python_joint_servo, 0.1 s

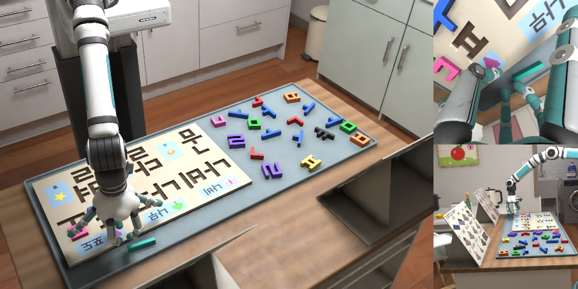R joints 13 73 54 0 54 -14, 739 -161 859, 0 0 -100, 100 1 0, 29, tips 0 -22 146, 109 -35 132, 13 18 147, -14 19 146, -110 -36 132. Torso joints 785. Base. Camera 1432 -268 1698, -68 35 -65, 45 89 1
arm.servo_j([0.234, 1.266, 0.942, -0.001, 0.935, -0.239])
arm.gripper.move(0.029)
arm.move_thumb(0.000, -0.022, 0.146)
arm.move_index(0.109, -0.035, 0.132)
arm.move_middle(0.013, 0.018, 0.147)
arm.move_ring(-0.014, 0.019, 0.146)
arm.move_little(-0.110, -0.036, 0.132)
torso.move(0.785)
base.move(0.000, 0.000, 0.000)

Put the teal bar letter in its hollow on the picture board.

arm.servo_j([0.187, 1.339, 0.814, -0.002, 0.991, -0.161])
arm.gripper.move(0.026)
arm.move_thumb(0.000, -0.020, 0.146)
arm.move_index(0.112, -0.036, 0.129)
arm.move_middle(0.012, 0.017, 0.146)
arm.move_ring(-0.013, 0.018, 0.146)
arm.move_little(-0.112, -0.036, 0.130)
